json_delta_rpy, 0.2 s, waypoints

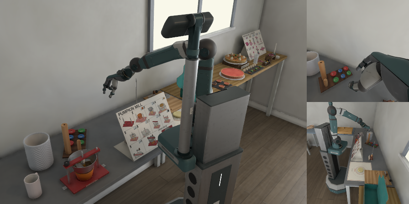R 408 345 328, -6 46 -89, 98 18 2, 25, tips 15 19 124, 16 74 126, 6 44 74. Base. Camera -878 866 1039, 74 -47 -48, -53 -85 2

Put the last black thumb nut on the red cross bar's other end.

{"arm": {"position": {"x": 33.9, "y": -46.5, "z": 9.4}, "rotation": {"roll": -0.5, "pitch": 0.1, "yaw": -6.3}, "thumb": {"thumb_x": 0.0, "thumb_y": -0.7, "thumb_z": 0.1}, "index": {"index_x": 0.0, "index_y": 0.6, "index_z": 0.1}, "middle": {"middle_x": 0.0, "middle_y": -0.1, "middle_z": -0.6}}}
